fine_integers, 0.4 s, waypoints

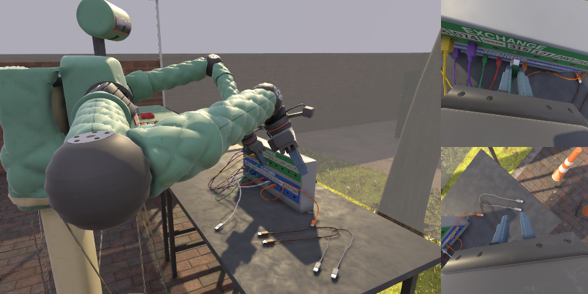R 570 -502 316, 44 -23 -87, -47 -88 0, 24. L 683 -14 162, 51 6 -86, 12 -99 0, 13. Base. Camera 151 -1140 590, 28 92 -28, 96 -29 -2
56997,-50188,31563,28368,-7020,7616,2384,68338,-1421,16203,-29882,-1777,-8319,1284,0,0,0

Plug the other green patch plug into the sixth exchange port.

56957,-50255,31531,28348,-7098,7547,2384,68809,-1194,16022,-29824,-1866,-8321,0,-5,8,3
